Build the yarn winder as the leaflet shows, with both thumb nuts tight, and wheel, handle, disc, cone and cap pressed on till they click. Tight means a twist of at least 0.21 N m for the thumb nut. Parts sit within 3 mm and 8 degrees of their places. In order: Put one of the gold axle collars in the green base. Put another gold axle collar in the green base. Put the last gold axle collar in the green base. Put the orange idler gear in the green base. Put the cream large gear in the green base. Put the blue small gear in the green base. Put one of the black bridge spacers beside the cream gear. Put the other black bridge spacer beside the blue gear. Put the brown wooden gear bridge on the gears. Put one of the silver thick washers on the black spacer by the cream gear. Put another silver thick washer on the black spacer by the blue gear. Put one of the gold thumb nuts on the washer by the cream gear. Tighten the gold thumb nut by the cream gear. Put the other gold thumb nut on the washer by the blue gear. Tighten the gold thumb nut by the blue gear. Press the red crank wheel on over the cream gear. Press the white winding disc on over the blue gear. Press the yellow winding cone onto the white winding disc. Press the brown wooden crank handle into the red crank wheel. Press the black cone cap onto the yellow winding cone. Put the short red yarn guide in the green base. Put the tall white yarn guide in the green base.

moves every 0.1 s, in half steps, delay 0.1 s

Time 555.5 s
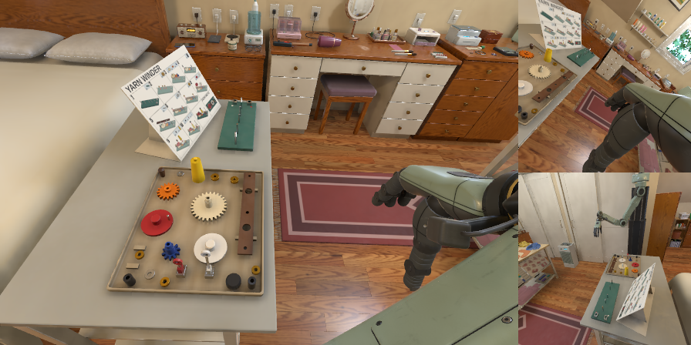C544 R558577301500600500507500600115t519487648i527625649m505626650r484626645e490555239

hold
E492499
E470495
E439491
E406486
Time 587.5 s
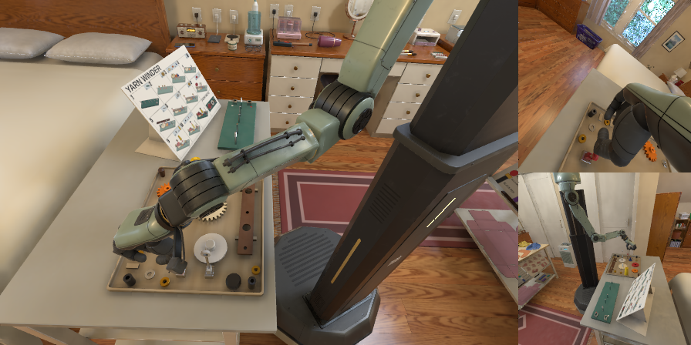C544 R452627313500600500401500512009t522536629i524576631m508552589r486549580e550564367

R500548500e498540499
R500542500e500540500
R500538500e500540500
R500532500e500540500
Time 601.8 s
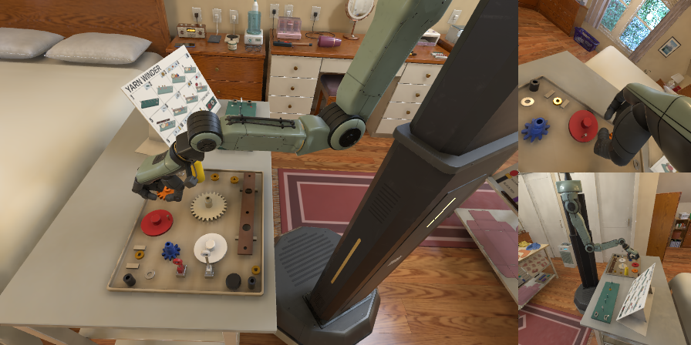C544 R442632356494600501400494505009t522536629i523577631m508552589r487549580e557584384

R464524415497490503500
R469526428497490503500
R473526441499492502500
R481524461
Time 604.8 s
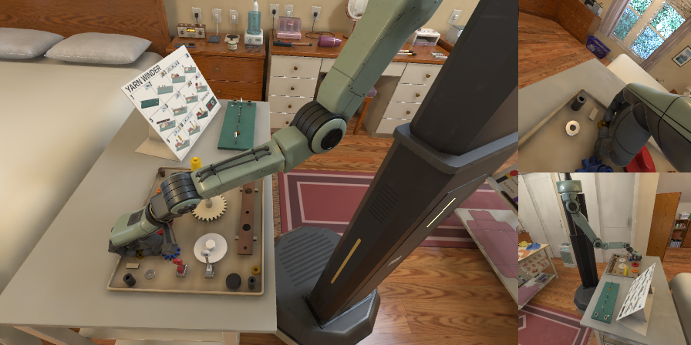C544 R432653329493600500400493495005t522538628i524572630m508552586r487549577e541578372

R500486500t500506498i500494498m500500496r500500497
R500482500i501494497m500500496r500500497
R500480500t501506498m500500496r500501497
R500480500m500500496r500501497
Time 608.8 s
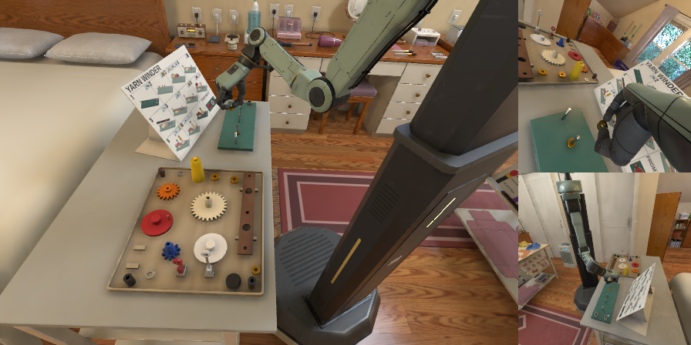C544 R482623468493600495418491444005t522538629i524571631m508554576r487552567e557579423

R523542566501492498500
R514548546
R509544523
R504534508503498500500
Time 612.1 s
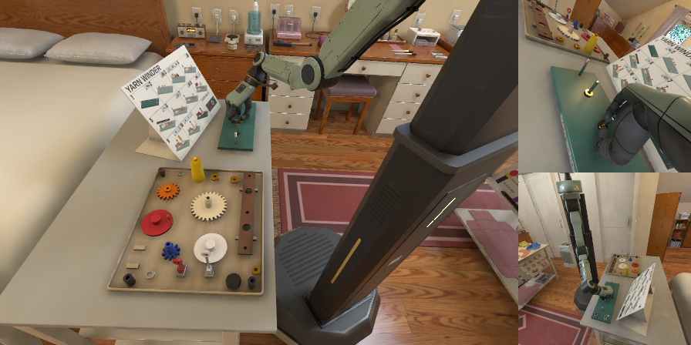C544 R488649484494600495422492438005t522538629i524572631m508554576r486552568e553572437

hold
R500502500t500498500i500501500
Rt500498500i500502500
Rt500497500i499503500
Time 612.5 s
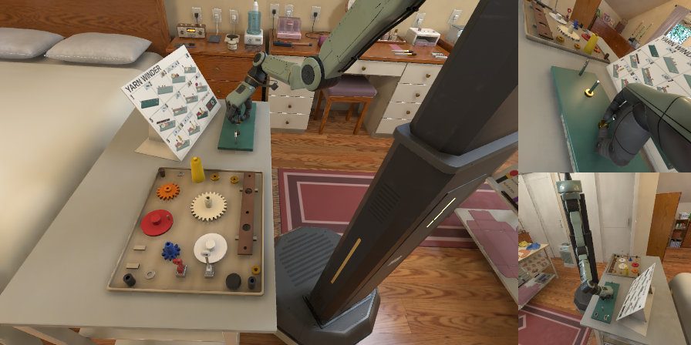C544 R488650484494600495422492438007t522537628i524573631m508554577r486552568e553572437

Rt500498500i499503500m500500502r500499502
R500496500t500500501m500499506r500498506
R500482500t500501500i500501500m500499508r500497508
R500468500m500499508r500498508
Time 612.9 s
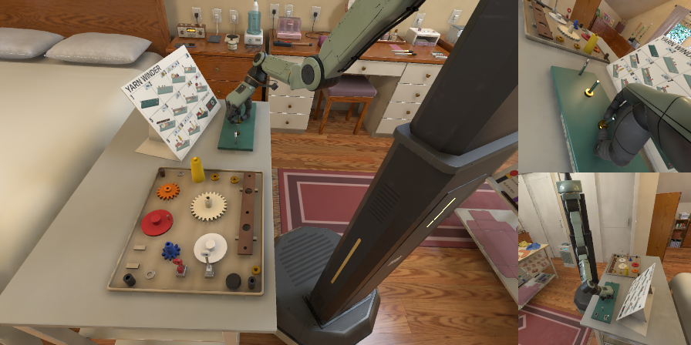C544 R488649484494600495422492438010t522535629i523576631m508553580r486551570e553572437

R500456500m500500506
R500456500r500500503
R500472500r500500502
Rm500500501
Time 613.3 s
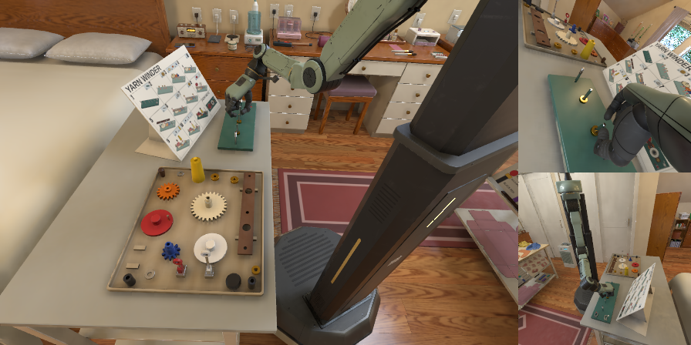C544 R488641484493600496422492438009t522536629i524576631m508552588r486549578e554573435

hold
hold
Ri500501500
Rt515507503i499511504m499501507r500499502
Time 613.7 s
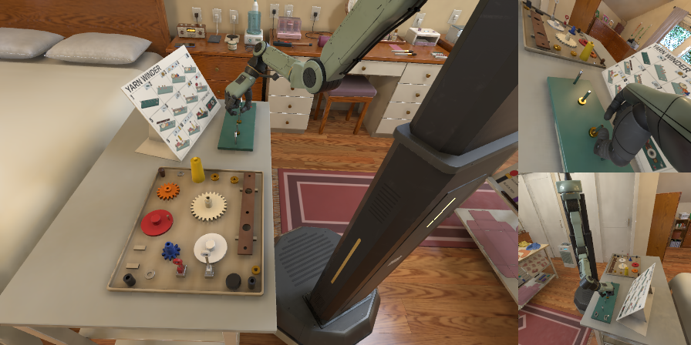C544 R488640484494600495422492438009t522536628i524576631m508552589r486549580e554573435

Rt542526500i499542511m498513537r500499519
Rt555547487i503569503m496563560r496531556
Rt543563469i508577482m498615535r492592555
Rt511564460i510553475m500616494r492617520
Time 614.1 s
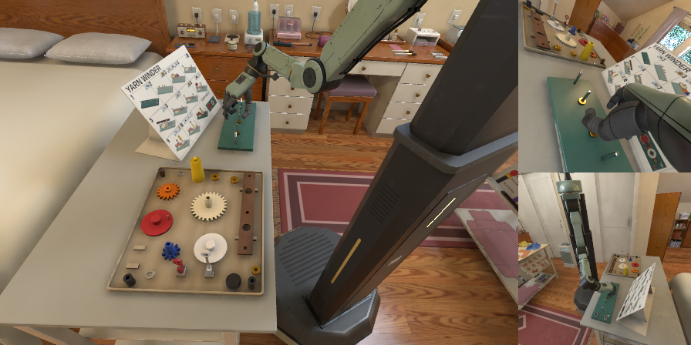C544 R488640484494600495422492438022t572567626i524632641m505585644r485558621e554573435

Rt493545468i509525482r495590486
Rt483525483i505504496m501516489r499539479
Rt490505499i499490510m500491507r500511491
Rt495484511i490456530m499442525r501479513
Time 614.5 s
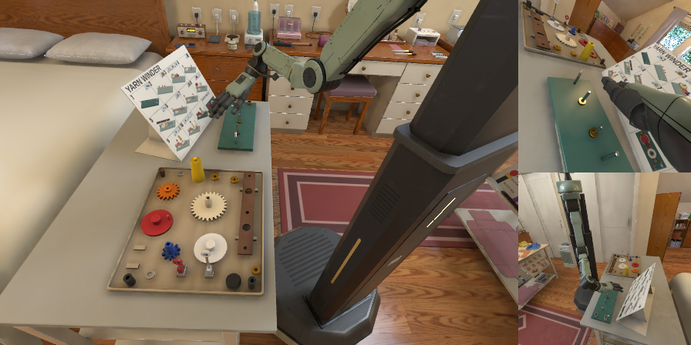C544 R488640484494600495422492438030t572623588i534668620m506678628r478667623e554573435

Rt490465516i488418532m500394500r504416516
Rt477450511i494404518m502393461r508385477
Rt464448497i499435503m503434441r508410445
Rt472462494i502466495m502479458r505463444
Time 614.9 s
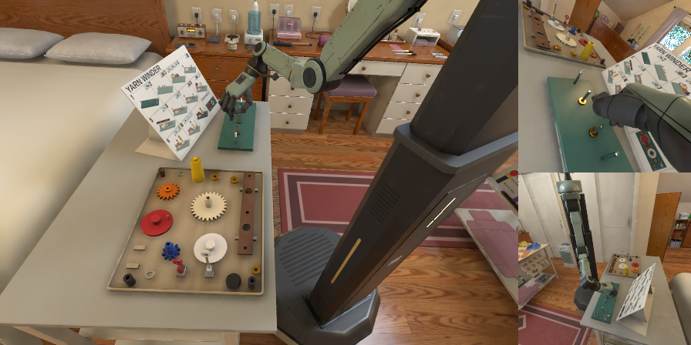C544 R488640484494600495422492438000t552584605i522578653m506561618r484564624e554573435

Rt482480496
Rt492493497i500492498m500499496r500500491
R501498498t496497498i500492498
R499486492500502500500r500500498
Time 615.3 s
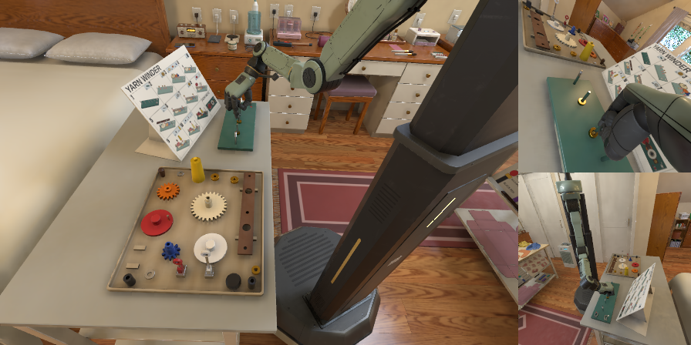C544 R488640484494600495422492438000t529555598i522563651m508552590r487548581e554573435

R497474479500504500500i501494498
R492470457500506500500t500499499i501494498
R485474436501508498500
R482478418501510498500i500501500
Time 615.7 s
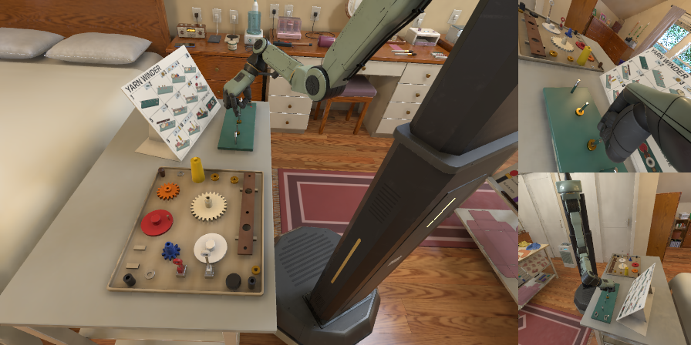C544 R486634477494600496419492441000t527553597i523556648m508552590r487548580e556576430

R481480404498512499500
R483484398498514499500
R485488399500514500500i500501501
R489492397500514500500
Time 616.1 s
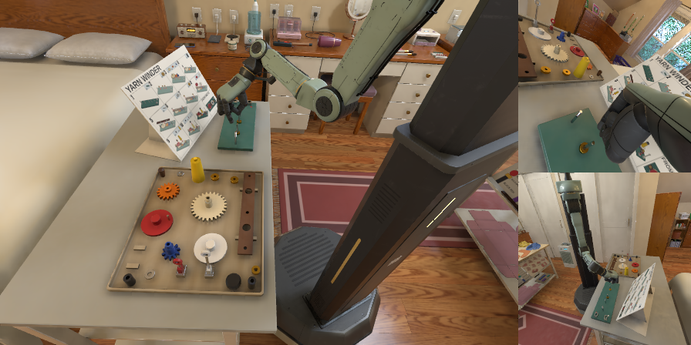C544 R482630456495600497414494450000t527553596i523557649m508552590r487548580e562583413

R490492396498514499500
R492494397498512499500
R494496397499512502500
R499496395499514502500
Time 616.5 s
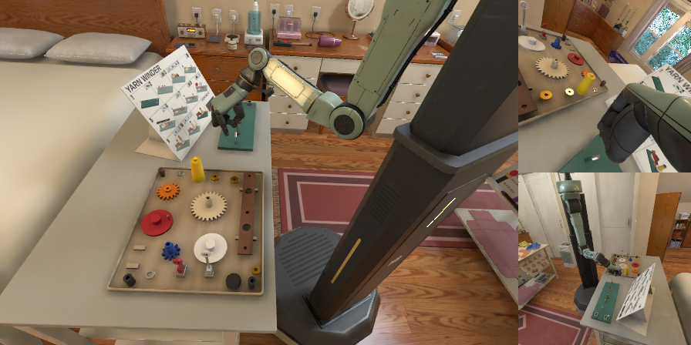C544 R480629433496600498409496459000t527553596i523558649m508552590r487548580e571586398

R502496398500514500500
R504498397500514500500
R507500397499514502500
R509500401497514500500
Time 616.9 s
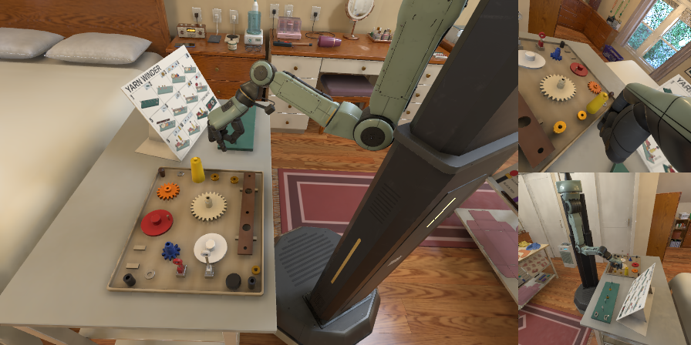C544 R481628410496600500405496469000t527553596i523558649m508552590r487548580e584587388

R512500406498512499500
R513502412500510500500
R515504416499510502500
R515502419497512500500
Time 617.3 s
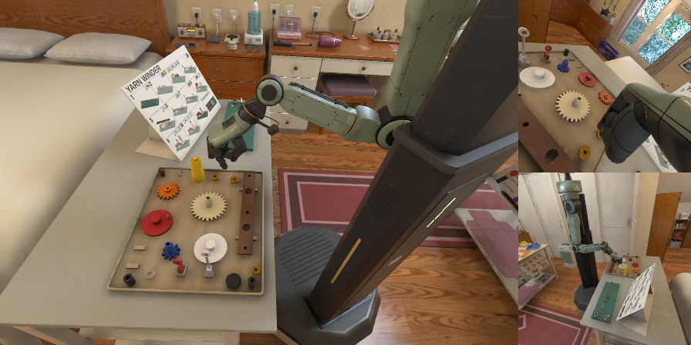C544 R483628389497600500402497478000t527553596i523558649m508552590r487548580e596586388

R515502422498510499500
R517504426498510499500
R519504427497510500500
R521504427498510499500
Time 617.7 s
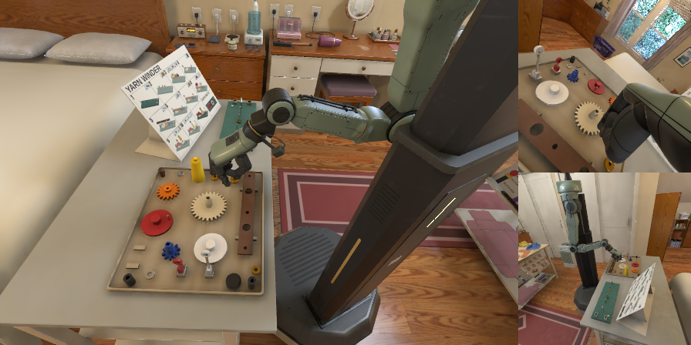C544 R487629372498600500401498487000t527553596i523558649m508552590r487548580e602585393

R521504427498510499500
R523504425498510499500
R526506425498510499500
R527508426498510499500
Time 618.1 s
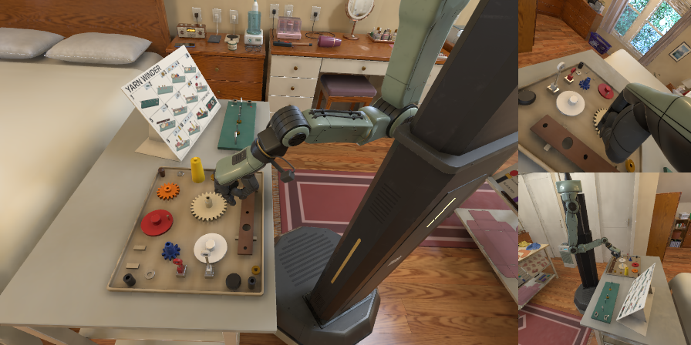C544 R492630356498600501400498495000t527553596i523558649m508552590r487548580e600585400

R530508423498510499500
R532508420498510499500
R536512416498512496500
R539516415498512496500
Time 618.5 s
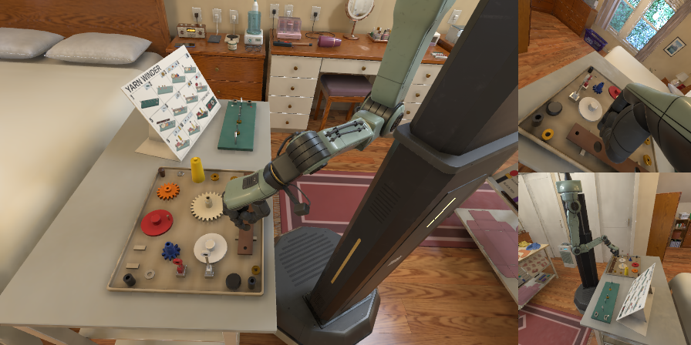C544 R499632338498600501400498504000t527553596i523558649m508552590r487548580e592586402

R537518424500510497500
R531518437500508497500
R523518457
R514518473498504499500
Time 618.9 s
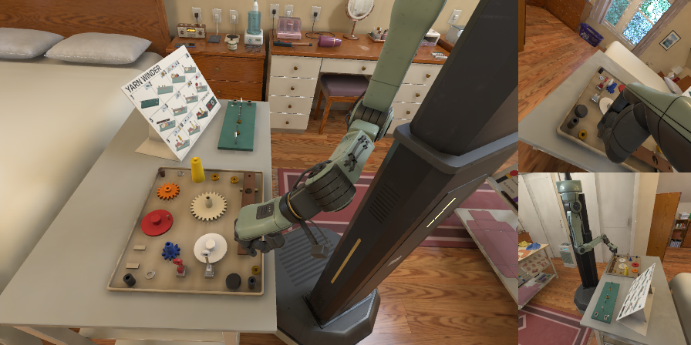C544 R507635323499600501401499511000t527553596i523558649m508552590r487548580e583587397

R507514488
hold
hold
hold
R500512500
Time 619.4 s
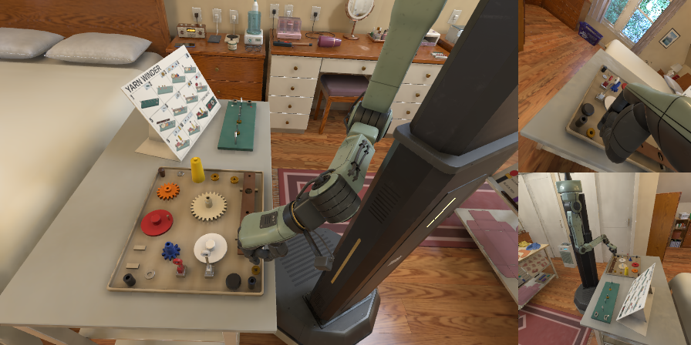C544 R508638320499600500401499513000t527553596i523558649m508552590r487548580e582587395

R500526500
R500536500
R502538501498500499500
R500532500
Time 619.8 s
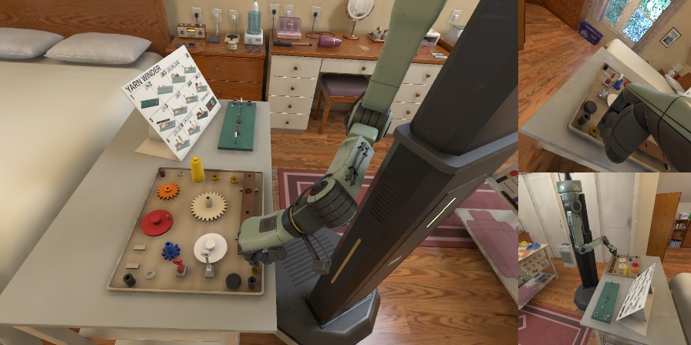C544 R508643320500600500401500513000t527553596i523558649m508552590r487548580e582587395

R500522500
hold
hold
R502508501
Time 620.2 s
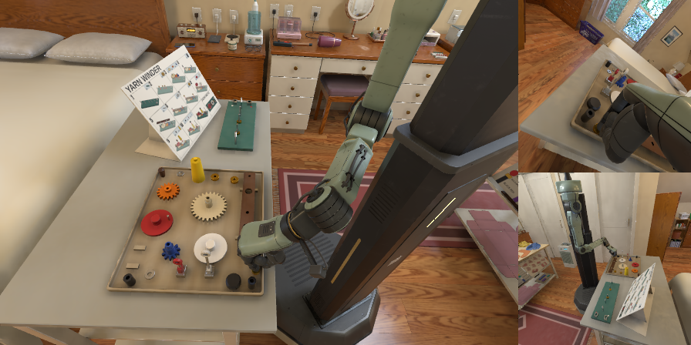C544 R508647320500600499401500513000t527553596i524557649m508552590r487548580e582587395

hold
R502508501
R495508503i499502501
R489508504
R485506506i499504501
R482504506i499505502
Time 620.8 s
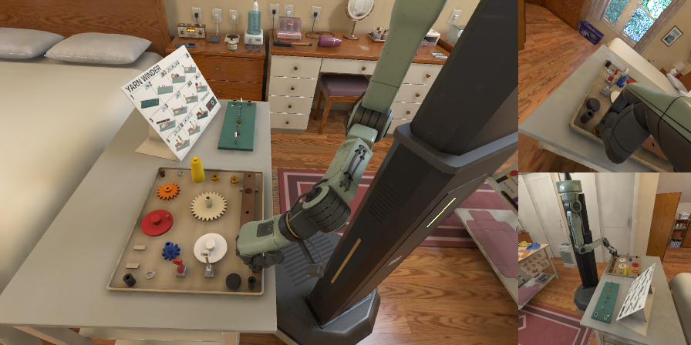C544 R507647321500600499401500513000t527552597i524554648m508552590r487548580e582587395

R482504506
R482504506i499505502
R482502506
R483500504i499503501
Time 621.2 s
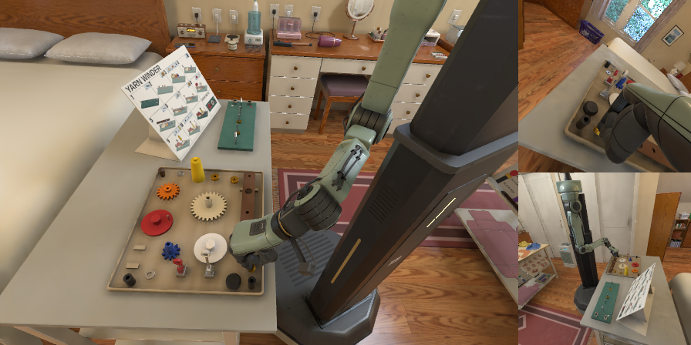C544 R503647322500600499401500513000t527553597i523558649m508552590r487548580e582587394

R483498504i500499500
R483498504
R483498504
R486498504i500499500
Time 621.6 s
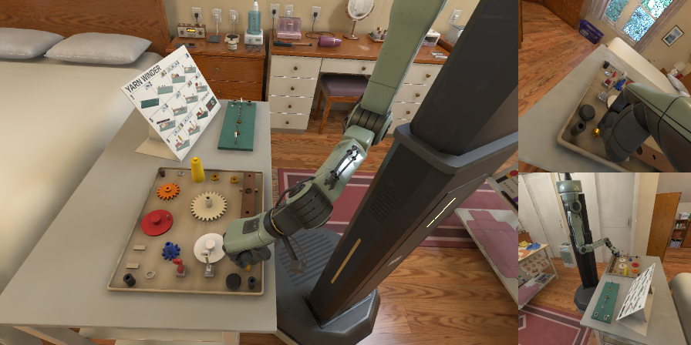C544 R499647323500600500401500513000t528553596i523559649m508552590r487548580e581587392

R492490501
R497482500
R500472500
R502466501
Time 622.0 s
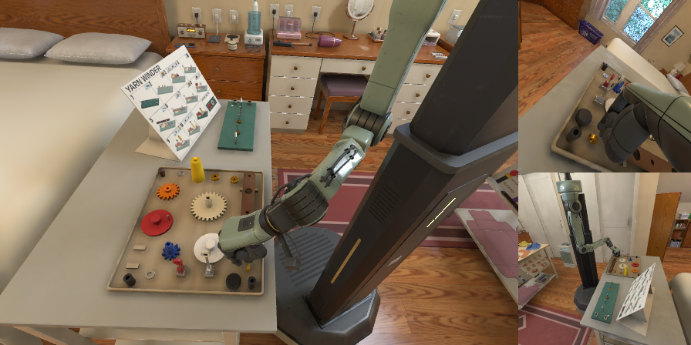C544 R497645323500600499401500513000t528553596i523557649m508552590r487548580e580587392

R500464500
R500470500
R500482500
hold
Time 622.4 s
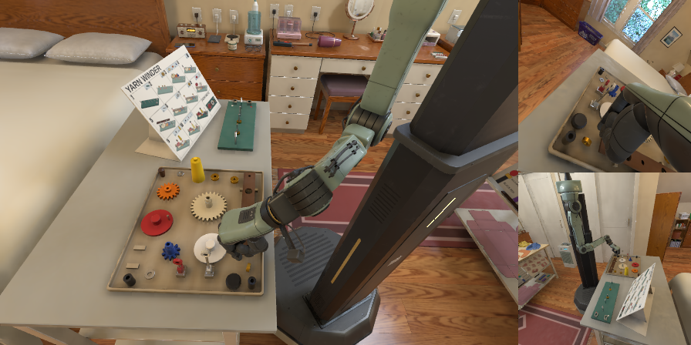C544 R497638323500600500401500513000t527553597i523557649m508552590r487548580e580587392

hold
hold
R500488500
R500474500
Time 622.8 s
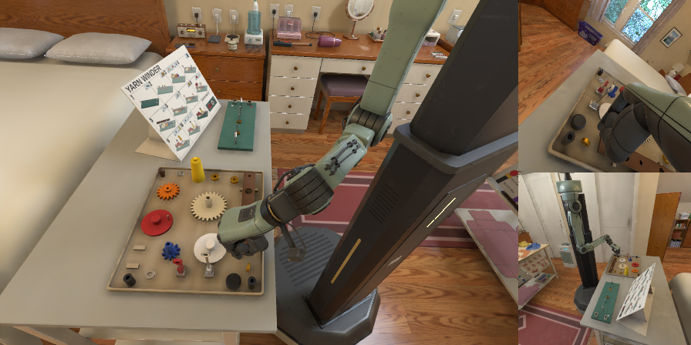C544 R497637323500600500401500513000t527553597i523557649m508552590r487548580e580587392

R500464500
R500464500
R500476500
hold
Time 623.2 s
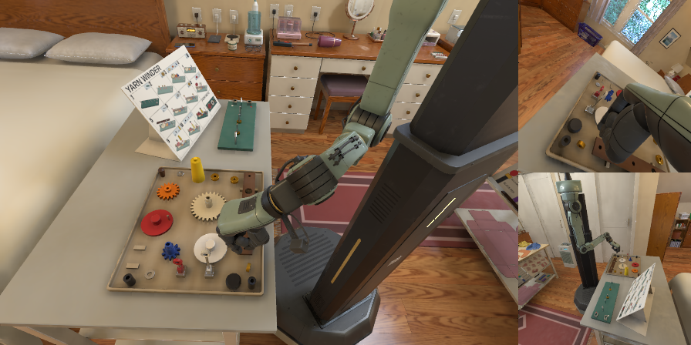C544 R497629323500600499401500513000t527553597i523557649m508552590r487548580e580587391

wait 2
Rt500501502i500504501
Rt499499520i498521505
Rt496479545i497540505
Rt493446549i497553501
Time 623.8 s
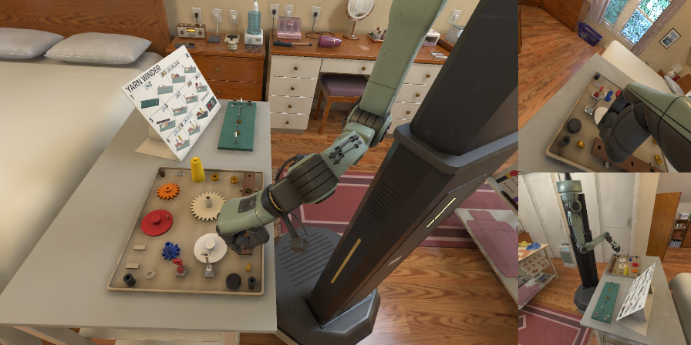C544 R497629323500600500401500513000t527553601i523562650m508552590r487548580e580587391

Rt494441531i498547496
Rt496455508i499533494
Rt499479498
hold
